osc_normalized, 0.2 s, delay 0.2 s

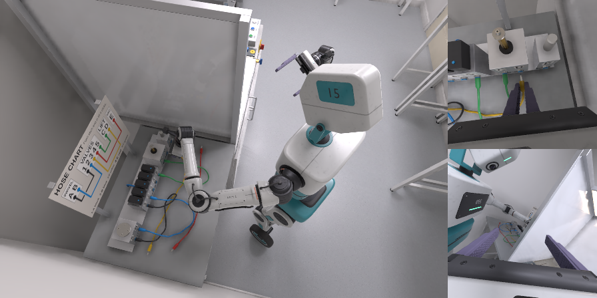R 341 -171 353, 11 99 -7, 92 -8 39, 128. L 574 367 58, 29 18 -94, 52 -85 -1, 12. Base. Camera 8 609 1243, 30 -33 -89, -72 -69 1

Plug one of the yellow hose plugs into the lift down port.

[0.000, 0.000, 0.000, 0.000, 0.000, 0.000, -1.00, 0.026, 0.010, -0.002, -0.010, -0.010, -0.014, 0.99, 0.000, 0.000, 0.000]
